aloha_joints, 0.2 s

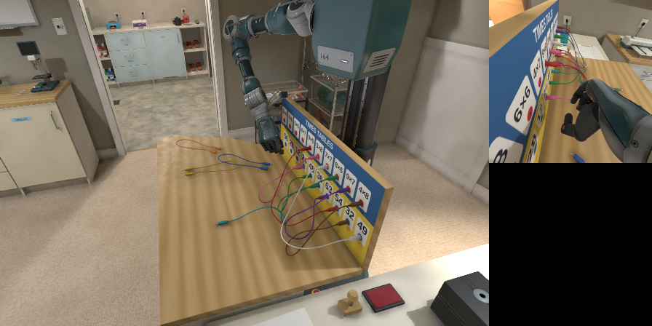R joints 45 77 -111 128 70 -11 -5, 176 -115 133, -36 27 -89, 58 81 1, 12, tips 17 28 106, 18 66 108, 6 44 74, -10 40 66, -21 39 60. Torso joints 859. Base. Camera 771 601 689, -43 -72 -55, -85 53 -4
[0.793, 1.337, -1.942, 2.241, 1.219, -0.197, -0.091, 0.13, 0.017, 0.028, 0.106, 0.018, 0.066, 0.108, 0.006, 0.044, 0.074, -0.010, 0.040, 0.066, -0.021, 0.039, 0.060, 0.859, 0.000, 0.000, 0.000]

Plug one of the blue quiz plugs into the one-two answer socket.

[0.817, 1.360, -2.018, 2.168, 1.706, -0.122, -0.585, 0.13, 0.017, 0.027, 0.106, 0.018, 0.066, 0.108, 0.006, 0.043, 0.073, -0.010, 0.040, 0.065, -0.021, 0.039, 0.059, 0.859, 0.000, 0.000, 0.000]
